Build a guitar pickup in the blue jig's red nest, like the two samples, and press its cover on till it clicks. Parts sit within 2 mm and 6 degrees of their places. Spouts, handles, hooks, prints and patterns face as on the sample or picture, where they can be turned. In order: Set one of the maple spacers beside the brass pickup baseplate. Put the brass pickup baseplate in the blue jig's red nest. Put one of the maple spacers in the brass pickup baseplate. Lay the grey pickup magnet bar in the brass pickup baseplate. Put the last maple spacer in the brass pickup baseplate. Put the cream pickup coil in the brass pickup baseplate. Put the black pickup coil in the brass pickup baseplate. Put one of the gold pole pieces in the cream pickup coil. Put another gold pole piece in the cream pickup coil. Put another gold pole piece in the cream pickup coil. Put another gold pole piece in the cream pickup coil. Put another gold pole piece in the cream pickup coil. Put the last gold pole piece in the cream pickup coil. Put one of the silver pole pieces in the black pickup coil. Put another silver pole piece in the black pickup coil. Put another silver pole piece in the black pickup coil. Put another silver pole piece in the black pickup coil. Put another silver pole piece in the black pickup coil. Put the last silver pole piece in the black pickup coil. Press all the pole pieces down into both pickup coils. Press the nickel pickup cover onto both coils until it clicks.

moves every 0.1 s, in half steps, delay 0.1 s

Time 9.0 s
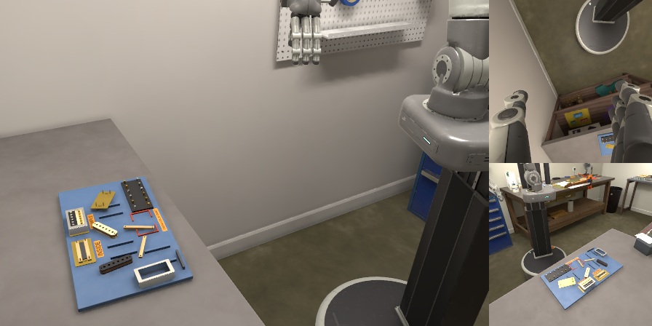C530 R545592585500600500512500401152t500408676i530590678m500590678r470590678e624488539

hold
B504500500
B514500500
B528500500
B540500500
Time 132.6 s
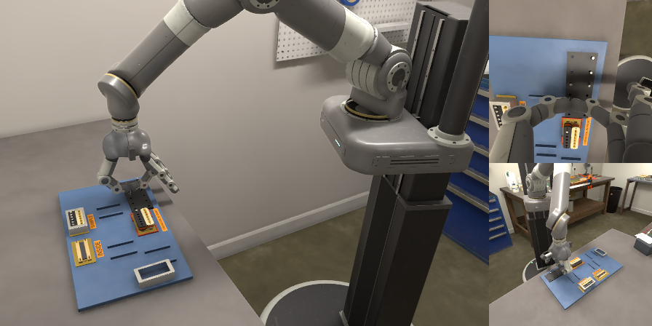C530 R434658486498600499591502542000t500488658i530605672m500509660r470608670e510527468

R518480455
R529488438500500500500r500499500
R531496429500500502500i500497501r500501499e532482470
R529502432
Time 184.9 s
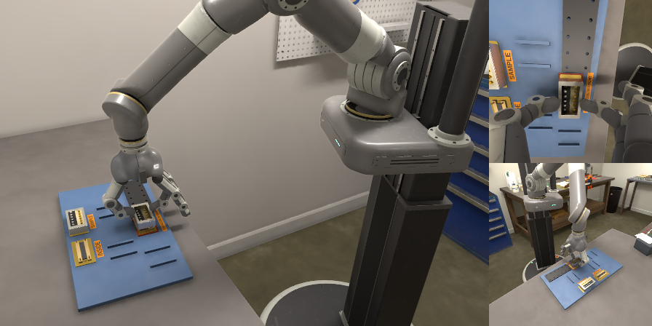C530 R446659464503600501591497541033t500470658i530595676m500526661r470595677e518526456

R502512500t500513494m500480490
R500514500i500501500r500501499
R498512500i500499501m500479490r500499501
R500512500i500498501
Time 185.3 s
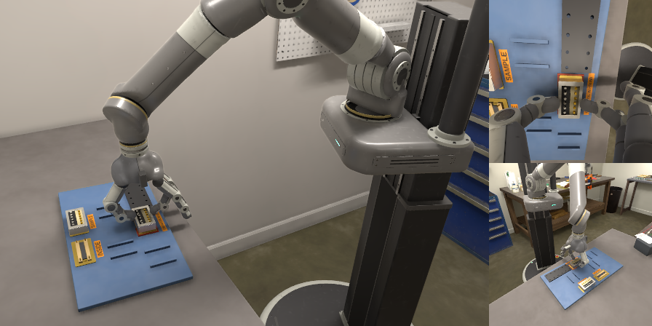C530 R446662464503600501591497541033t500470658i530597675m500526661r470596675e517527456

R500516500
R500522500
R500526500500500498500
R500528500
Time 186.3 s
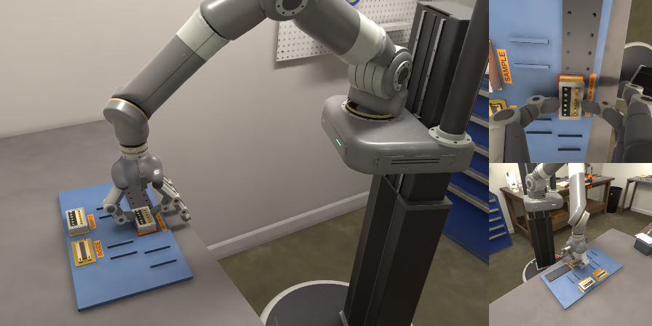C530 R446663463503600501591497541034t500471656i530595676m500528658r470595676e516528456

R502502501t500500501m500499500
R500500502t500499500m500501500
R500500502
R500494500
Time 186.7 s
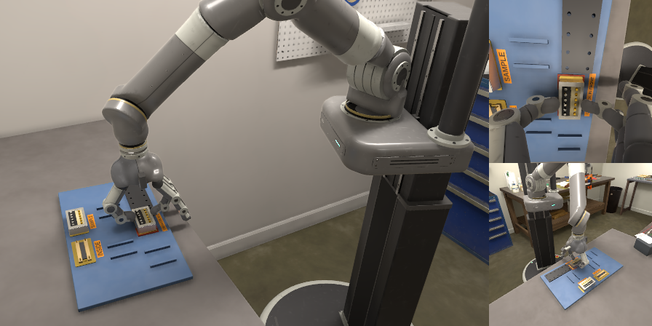C530 R446663464503600501591496541035t500470657i530595676m500528658r470595676e517528456

R500486500t500499500
R500484500t500499500i500510495m500501500r500510495
R502486500t500498501i500517491m500502501r500517491
R500492500i500517490r500518489
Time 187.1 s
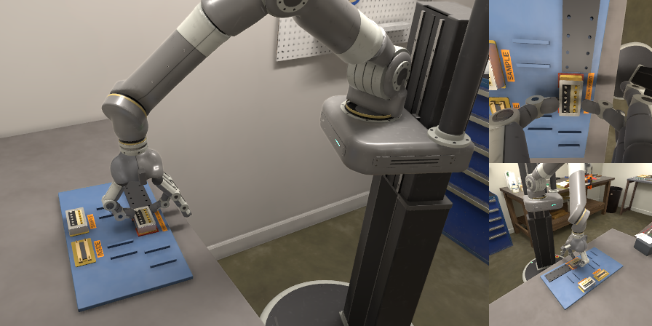C530 R446660464503600501591497541037t500469657i530604672m500529659r470605672e518526456

Ri500515489r500513491
R500500500i500512491m500501501r500510492
Ri500510492r500510492
Rt500505500i500506495m500496500r500508493
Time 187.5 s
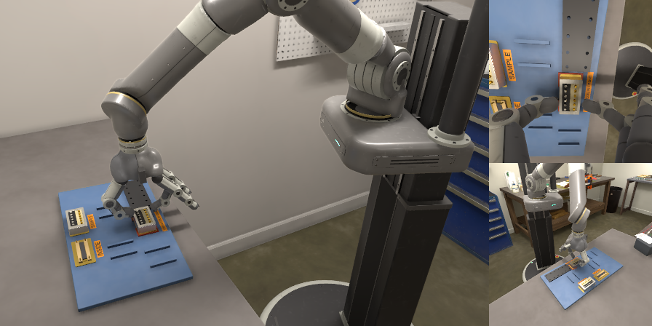C530 R446659464503600501591496541039t500468657i530622659m500530660r470620661e518526456

Rm500495500
Rt500505500m500495500r500501499
Ri500503497m500495500
Rt500502500m500495500
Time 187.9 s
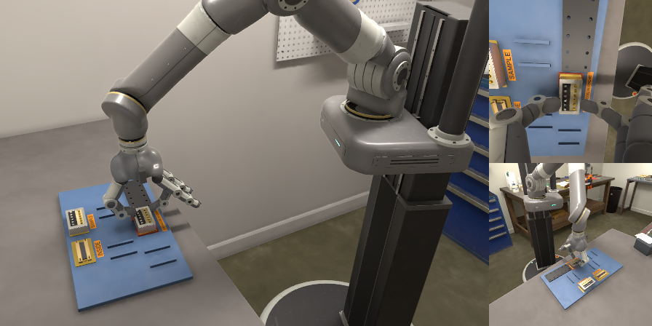C530 R446659463503600501591496541029t500473658i530622660m500525660r470623659e518526456

Rt500502500m500495500
Rt500503500m500495500
Rt500504500m500495500
Rt500504500m500495500
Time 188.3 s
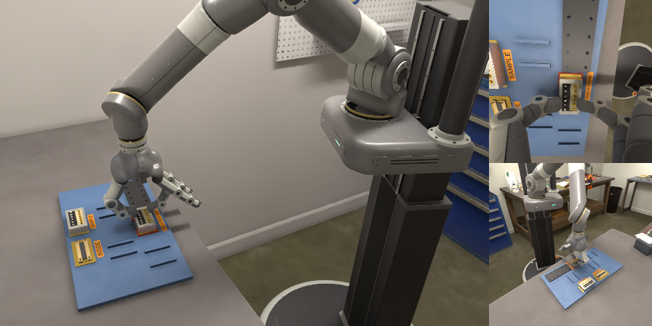C530 R446659463503600501591496541020t500475658i530621660m500518660r470623659e518526456

Rt500504500m500495500
Rt500504500m500495500
Rt500504500m500495500
Rt500505500m500495500
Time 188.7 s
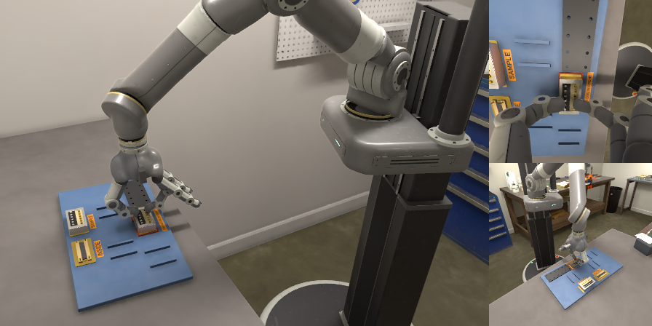C530 R446659463503600501591496541010t500480658i530621660m500512660r470623659e518526456

Rt500505499m500495500
Rt500505499m500496500
Rt500505499m500497500
R500500502t500504500
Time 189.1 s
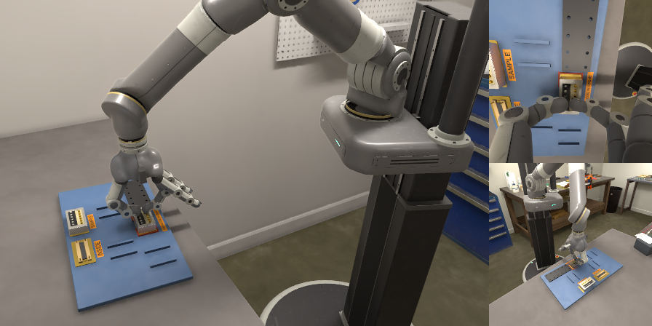C530 R446659463503600501591496541000t500485658i530621660m500508660r470623659e518526456

R501504504497500507500t500504500
R501510506496500511500t500505500
R501514506t500501499i500503497m500498499
R499518502t500501499i500501499m500496498r500499501
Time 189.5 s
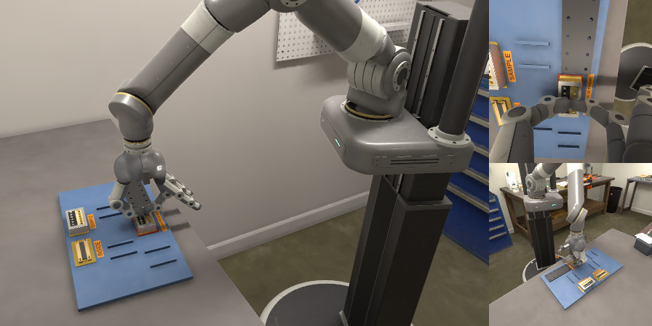C530 R446661464498600499591502542000t500488658i530621660m500508660r470623659e519525457

R500530500t500501498i500499501m500494497r500497502
R500542502t500503499i500497503m500492497r500495504
R502548501t500504500i500494505m500491498r500492506
R500550502t500503501i500492506m500493499r500492506
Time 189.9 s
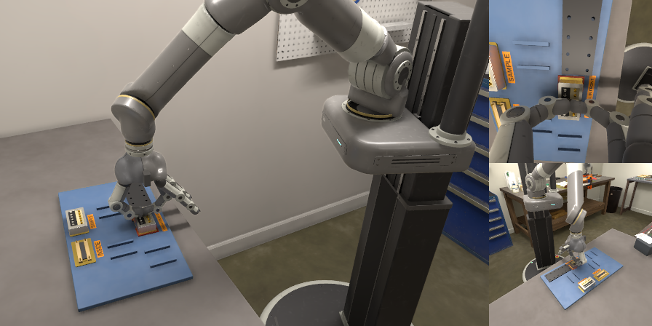C530 R446663464497600499591503542000t500489653i530617664m500506655r470618663e518526457

R502548501501500498500t500502502i500493505r500492506
Rt500501503i500495504m500495502r500492505
Rt500500503i500495504r500492505
Ri500495503m500496502r500492505
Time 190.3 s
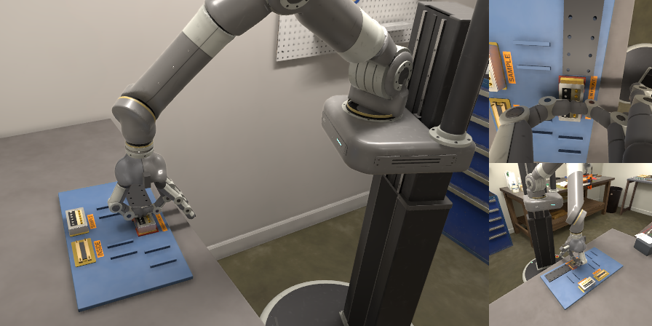C530 R445663464496600499591504542000t500489652i530610669m500506653r470607670e518526457

Rt500500504i500498501m500496503r500492505
Rt500499504m500497503r500494503
R505536503m500498504
R503520503t500498504r500498501
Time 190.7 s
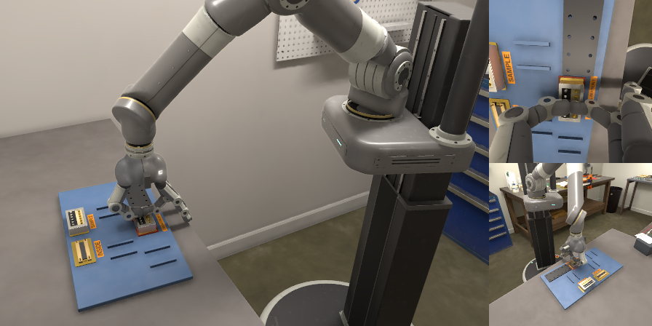C530 R445663464496600499591504542000t500488651i530603674m500506652r470599675e518526457

R503504503m500499504r500497501
R502488501t500498503m500499503
R502482501t500498502i500504497m500500502r500496502
R500486502t500496502m500504502r500497501
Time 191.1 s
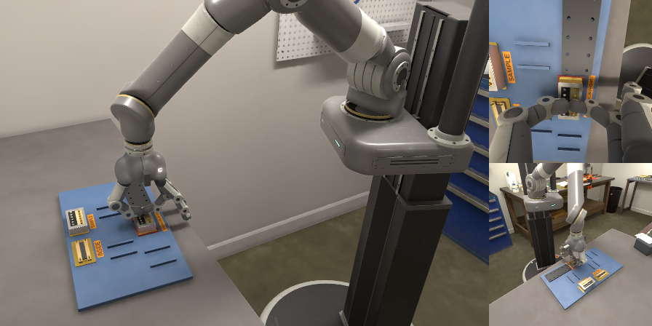C530 R446661464498600500591502542000t500485655i530602674m500506657r470596676e519524457

Rt500496503i500522483m500506504r500529481
Rt500498503m500504503
R500500500t500501502m500501502
R500494500t500492500i500513489m500512500
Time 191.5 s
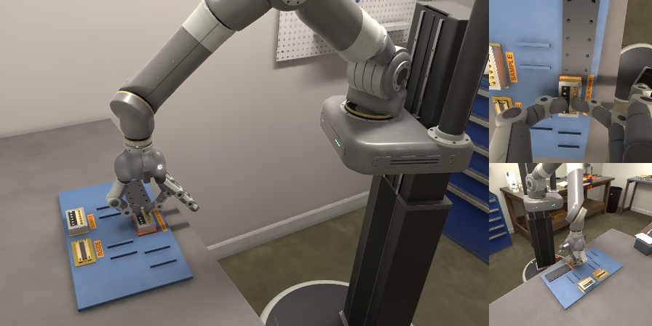C530 R446660465498600500591502542005t500483658i530617663m500511660r470623659e519524457

R499484502t500484502m500520500
R494472512t500483501i500505496m500519500
R488466527t500489500
R478466548
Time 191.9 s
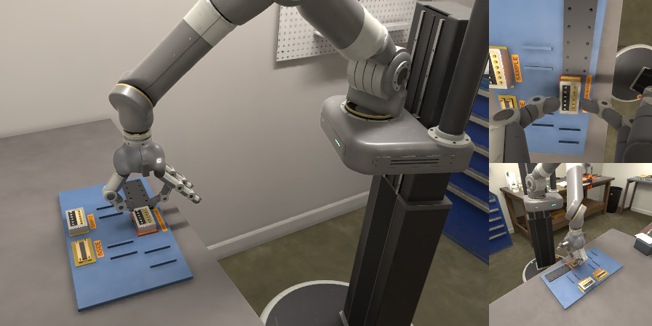C530 R444654467498600500591502542040t500468658i530625657m500531660r470624657e521521459

R469472571m500501500
R463480580t500499500
R464488576t500501501
R473496560m500499500
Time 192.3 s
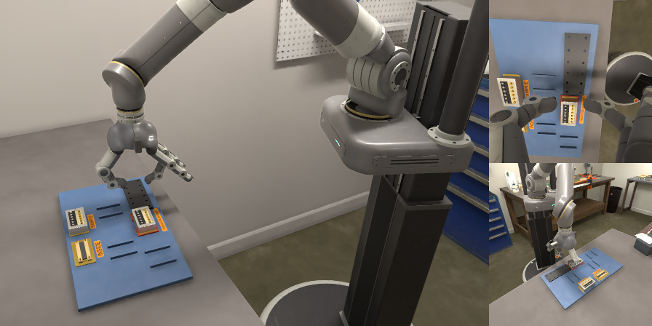C530 R437650483498600499591502542043t500466658i530625657m500532660r470624657e515521467

R482498539
R490500521t500501500
R496500509
hold
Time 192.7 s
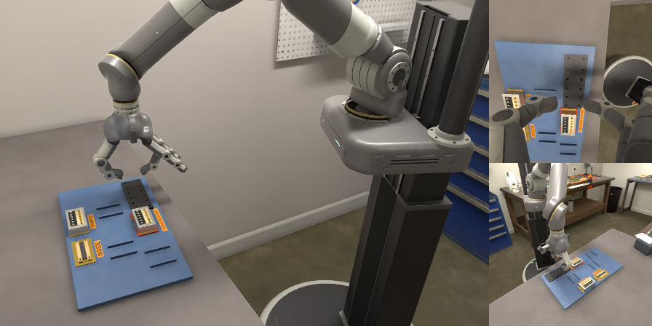C530 R434649489498600499591502542041t500467658i530625657m500531660r470624657e513522470

hold
hold
hold
hold
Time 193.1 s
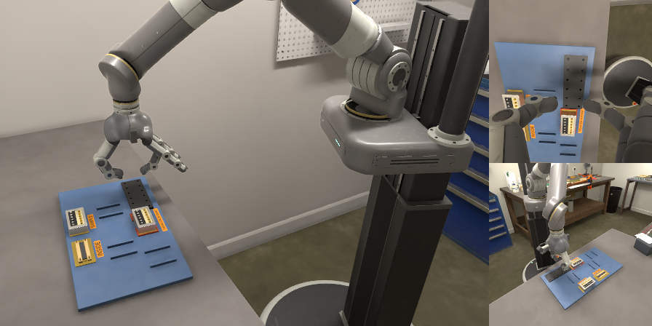C530 R434649489498600500591502542041t500467658i530625657m500531660r470624657e513522470

hold
hold
hold
hold
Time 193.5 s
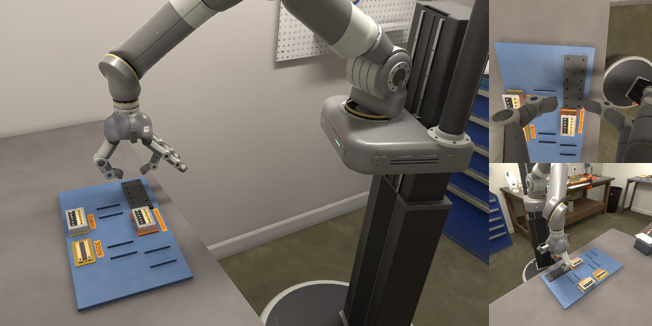C530 R434649489498600500591502542041t500467658i530625657m500531660r470624657e513522470

done
